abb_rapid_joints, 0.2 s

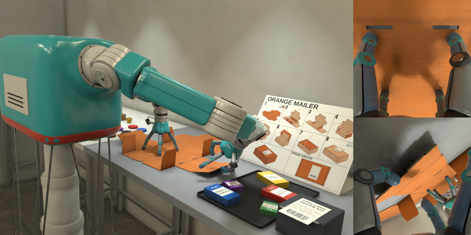R joints 34 63 -47 81 116 -66 -86, 448 -322 42, 0 68 -74, -1 74 68, 48, tips 0 -32 111, 96 0 108, 0 30 111, -96 0 109. L joints 76 11 -85 67 80 -73 -63, 452 -10 12, 0 0 -100, 70 71 0, 126, tips 0 73 123, 73 0 123, 0 -73 123, -73 0 123. Torso joints 521. Base. Camera -454 -991 448, 70 68 -21, 71 -71 4
T_ROB_R: MoveAbsJ [34.3,63.1,-46.7,81.1,115.6,-65.9,-85.6], vmax, fine, tool0;
T_ROB_R: g_MoveTo 48.1;
T_ROB_R: Set_thumb [0.0,-31.8,111.4];
T_ROB_R: Set_index [96.3,0.0,108.3];
T_ROB_R: Set_middle [0.0,29.7,111.1];
T_ROB_R: Set_ring [-95.8,0.0,108.7];
T_ROB_L: MoveAbsJ [75.7,11.3,-85.4,66.8,79.5,-73.5,-63.2], vmax, fine, tool0;
T_ROB_L: g_MoveTo 126.1;
T_ROB_L: Set_thumb [0.0,72.6,123.1];
T_ROB_L: Set_index [72.9,0.0,123.5];
T_ROB_L: Set_middle [0.0,-72.6,123.1];
T_ROB_L: Set_ring [-72.7,0.0,123.0];
Set_torso [521.4];
Set_base [0.0,0.0,0.0];

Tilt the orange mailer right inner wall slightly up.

T_ROB_R: MoveAbsJ [33.3,62.1,-45.4,78.4,122.0,-67.2,-90.2], vmax, fine, tool0;
T_ROB_R: g_MoveTo 42.2;
T_ROB_R: Set_thumb [0.0,-25.2,109.7];
T_ROB_R: Set_index [96.2,0.0,108.0];
T_ROB_R: Set_middle [0.0,29.9,110.7];
T_ROB_R: Set_ring [-95.5,0.0,109.5];
T_ROB_L: MoveAbsJ [74.9,10.4,-86.3,65.6,78.7,-72.7,-63.2], vmax, fine, tool0;
T_ROB_L: g_MoveTo 116.7;
T_ROB_L: Set_thumb [0.0,70.2,124.3];
T_ROB_L: Set_index [66.1,0.0,125.3];
T_ROB_L: Set_middle [0.0,-63.8,126.4];
T_ROB_L: Set_ring [-71.0,0.0,123.9];
